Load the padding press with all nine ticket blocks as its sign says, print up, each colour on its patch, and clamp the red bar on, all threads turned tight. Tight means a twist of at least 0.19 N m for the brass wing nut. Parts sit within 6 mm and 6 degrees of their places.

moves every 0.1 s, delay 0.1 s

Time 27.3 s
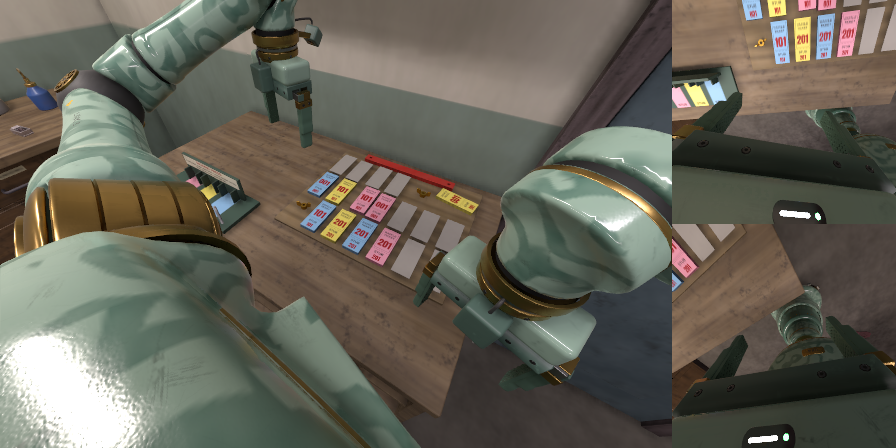C548 R539579277499600500563500423110e598518235 L478561367499600501563501422110e418537341 E552548

hold
B500502503
B499507509
L499500500 B497513518
B495519528
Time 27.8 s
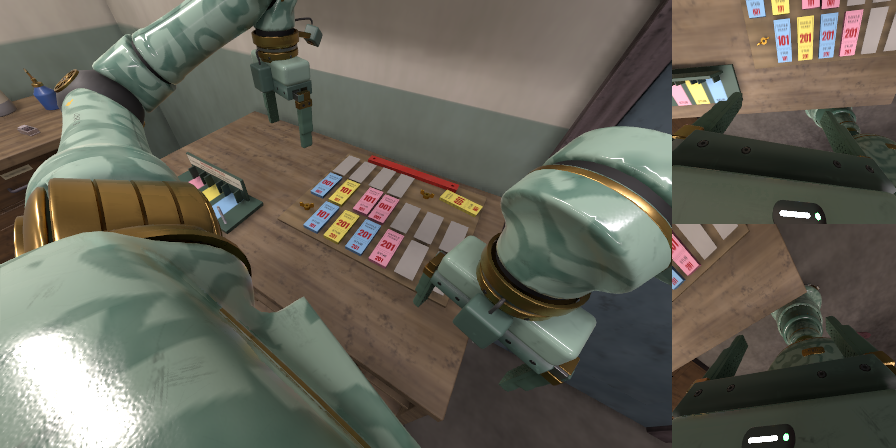C548 R539579277499600500563500423110e597518235 L478561367499600501563501422110e417537342 E551548

B494525537
R498499500 B493530543
B491534548
B490537553
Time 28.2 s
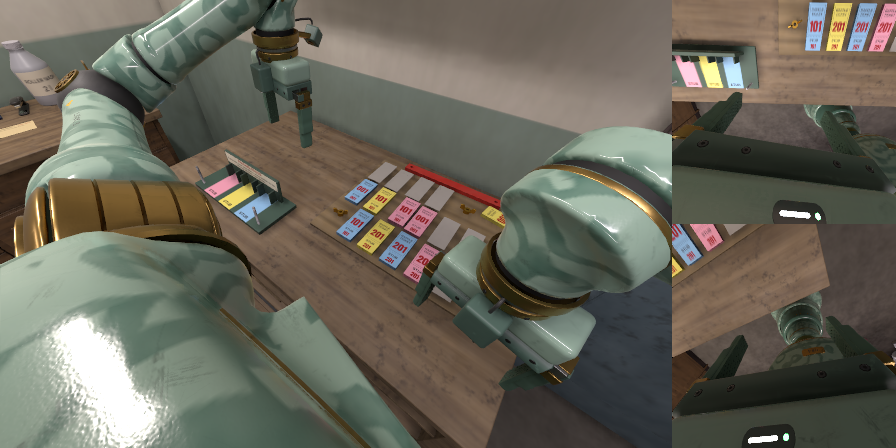C548 R539579277499600500563500423110e597518235 L478561367499600501563501422110e418537341 E552548

B490539556
B490540557
B490539556
B490538554
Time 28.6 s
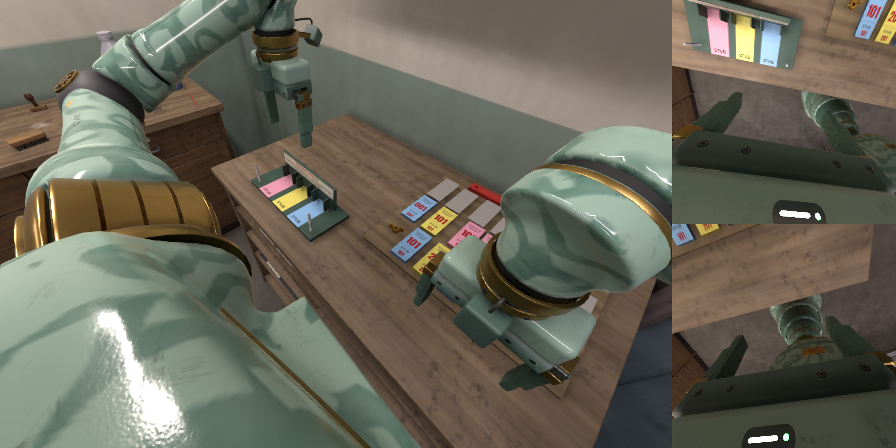C548 R539579277499600499563500423110e598518235 L478561367500600501563501422110e418538341 E552548

B491535551
B492531545
B493527539
B495522531
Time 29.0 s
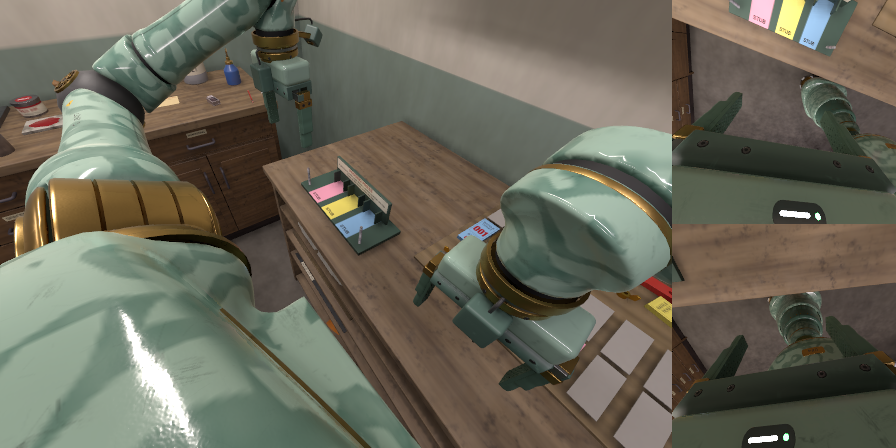C548 R539579277500600499563500423110e598518235 L478561367500600501563501422110e419538341 E552548

B496516523
B498509513
B500504506
B504506508
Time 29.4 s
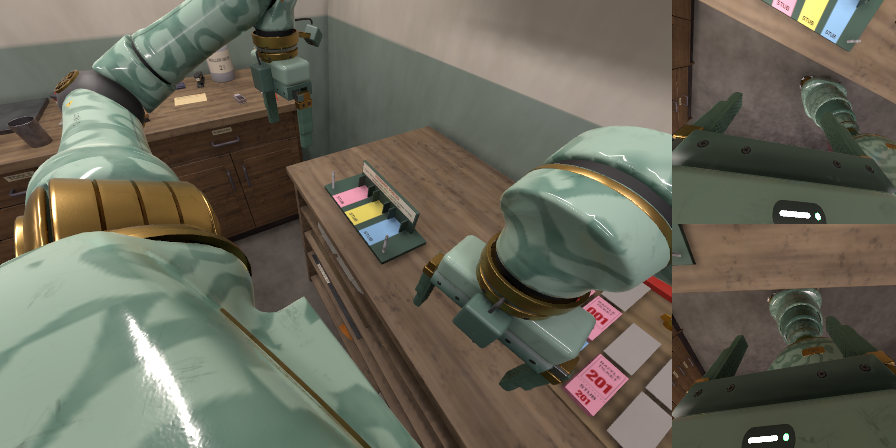C548 R539579277500600500563500423110e598518235 L479561367500600501563501422110e419538341 E552548

B508513519
B513522531
B518530541
B522537550
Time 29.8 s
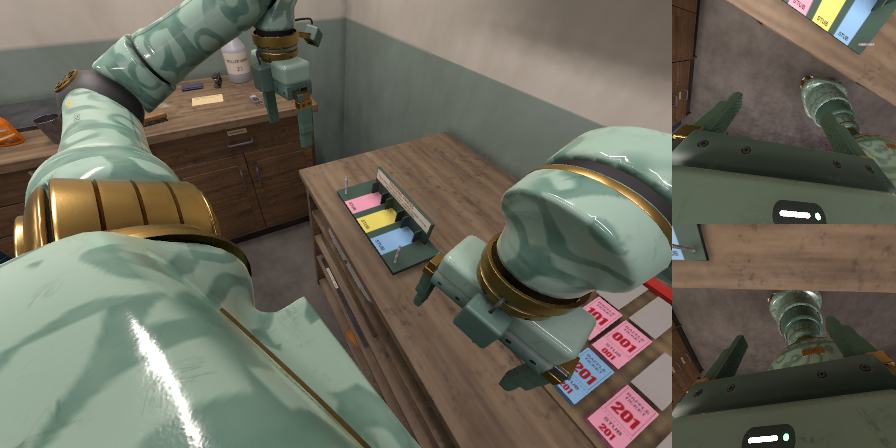C548 R539579277499600500563500423110e598518235 L478561367499600501563501422110e418538342 E552548

B524541557
B525544561
B526545563
B526545562
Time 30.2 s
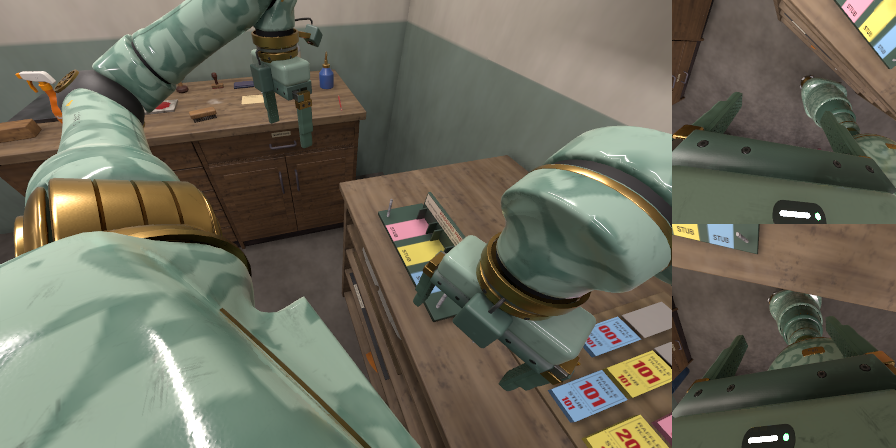C548 R539579277499600500563500423110e598518235 L478561367499600501563501422110e418538341 E552548

B524543559
B522539554
B520533547
B516527538
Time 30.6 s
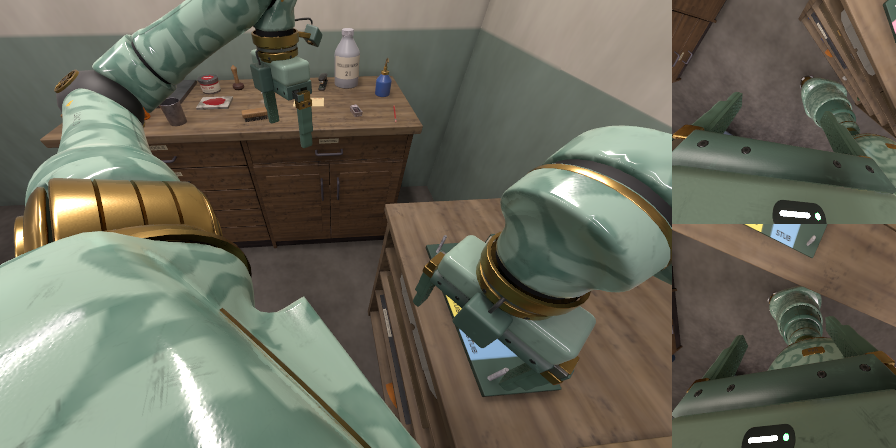C548 R539579277500600499563500423110e598518234 L478561367500600500563501422110e418538341 E552548

B511519526
B507511514
hold
hold
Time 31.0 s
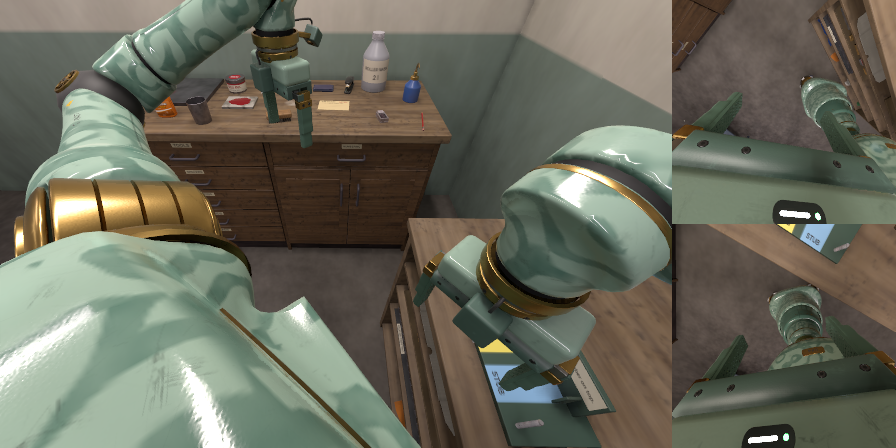C548 R539579277500600499563500423110e598518235 L478561367500600500563501422110e418538341 E552548

hold
hold
hold
hold
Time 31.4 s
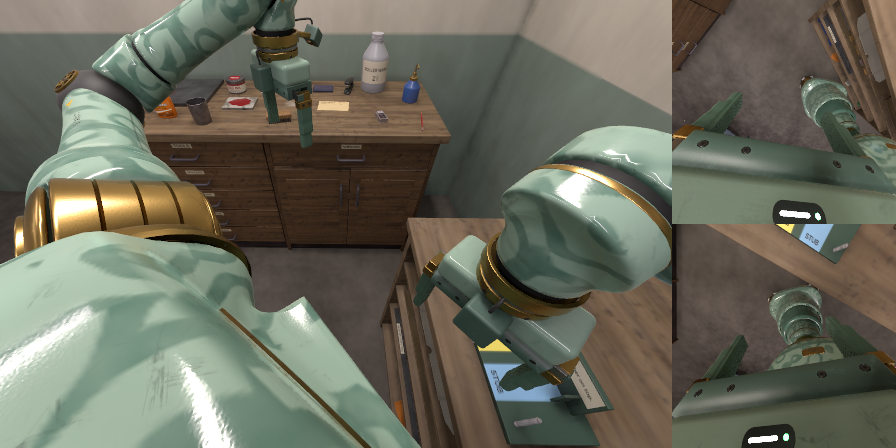C548 R539579277499600500563500423110e598518235 L478561367499600501563501422110e418537341 E552548

hold
E499500
E488499
E466497
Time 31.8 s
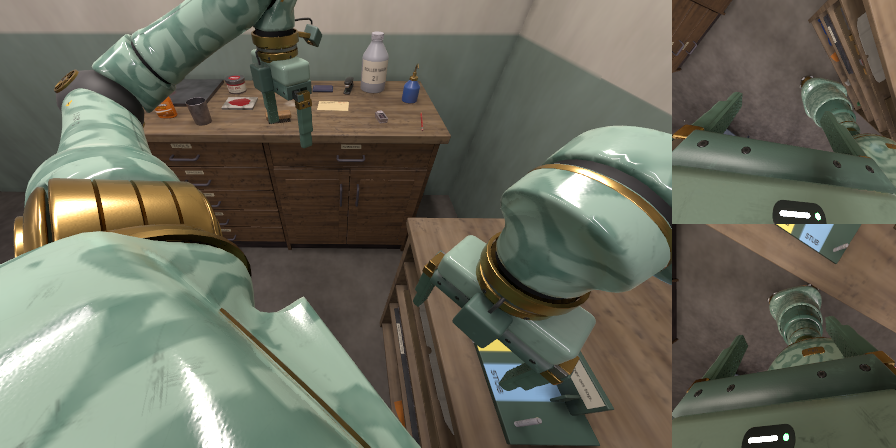C548 R538579278499600500564500423110e598518236 L477561367499600501564501423110e417538340 E551548

E436495
E405493
E378491
E357489
